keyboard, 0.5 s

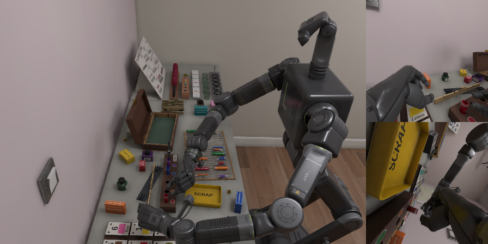R -29 889 863, -81 37 -46, 49 -3 -87, 11, tips 15 28 124, 15 65 125, 7 43 74, -10 40 66, -21 40 59. L -108 889 764, -19 64 74, 92 38 -9, 11, tips 15 -29 124, 15 -66 125, 7 -43 74, -10 -40 66, -21 -39 59. Base. Camera 980, 1 56 83, 100 -2 0

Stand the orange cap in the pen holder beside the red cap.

R> a1 r30 w8 i1 L> d1 r5 w1 x6 thumb 0 -6 -2 index 1 4 -1 middle 0 0 -2 ring 0 0 -2
